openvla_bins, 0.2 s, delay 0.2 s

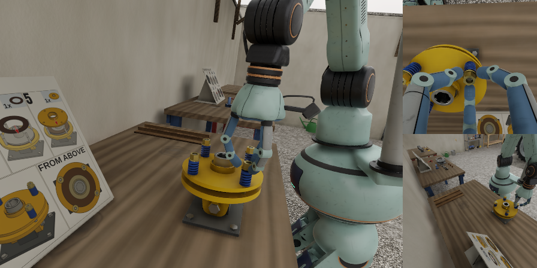R 91 55 463, -11 95 29, -71 13 -69, 24, tips 0 -20 146, 18 10 146, -17 10 146. Base. Camera 1145, 11 -95 -28

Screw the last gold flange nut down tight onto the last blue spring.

128 128 128 137 43 103 43 128 128 128 128 128 128 128 128 128 128 128 128
